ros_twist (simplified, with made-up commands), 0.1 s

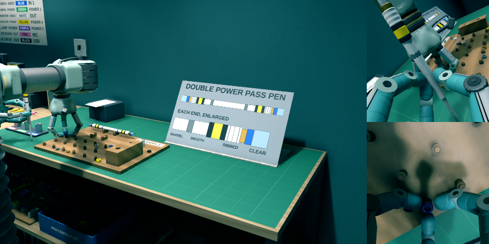R 537 38 20, 1 0 -100, -40 92 0, 19, tips 0 -17 133, 15 9 132, -15 9 132. L 466 149 110, 54 -84 -1, -84 -54 1, 5, tips 0 16 147, 6 -5 144, -5 -6 143. Base. Camera -281 -974 446, 82 50 -29, 52 -85 0

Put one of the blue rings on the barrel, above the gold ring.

right_twist: {linear: {x: 0.000, y: 0.000, z: 0.000}, angular: {x: 0.00, y: 0.00, z: 0.00}}
right_gripper: {position: 0.019}
right_thumb: {thumb_x: 0.000, thumb_y: 0.000, thumb_z: 0.000}
right_index: {index_x: 0.000, index_y: 0.000, index_z: 0.000}
right_middle: {middle_x: 0.000, middle_y: 0.000, middle_z: 0.000}
left_twist: {linear: {x: 0.000, y: 0.000, z: 0.000}, angular: {x: 0.00, y: 0.00, z: 0.00}}
left_gripper: {position: 0.000}
left_thumb: {thumb_x: 0.000, thumb_y: 0.000, thumb_z: 0.000}
left_index: {index_x: 0.000, index_y: 0.000, index_z: 0.000}
left_middle: {middle_x: 0.000, middle_y: 0.000, middle_z: 0.000}
cmd_vel: {linear: {x: 0.000, y: 0.000}, angular: {z: 0.00}}
